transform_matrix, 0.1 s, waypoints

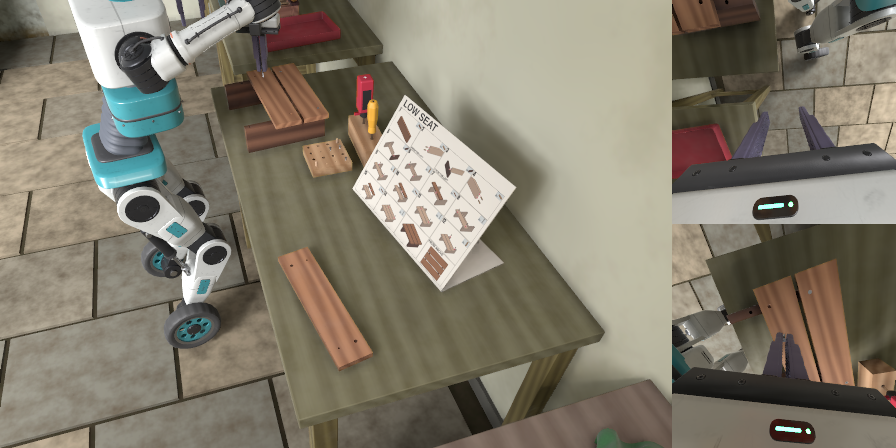R 421 32 164, 0 -1 -100, 85 -53 0, 6. L 296 341 218, 0 0 -100, -100 9 0, 56. Base. Camera -66 -1475 998, 32 64 -70, 90 -44 0
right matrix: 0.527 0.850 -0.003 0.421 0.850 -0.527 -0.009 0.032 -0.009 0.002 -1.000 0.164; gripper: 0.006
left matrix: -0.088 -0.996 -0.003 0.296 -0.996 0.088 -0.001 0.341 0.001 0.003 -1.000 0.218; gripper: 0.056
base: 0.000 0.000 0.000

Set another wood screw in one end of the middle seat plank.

right matrix: 0.527 0.850 0.001 0.413 0.850 -0.527 -0.002 0.088 -0.001 0.002 -1.000 0.162; gripper: 0.000
left matrix: -0.086 -0.996 0.003 0.296 -0.996 0.086 -0.007 0.341 0.007 -0.003 -1.000 0.218
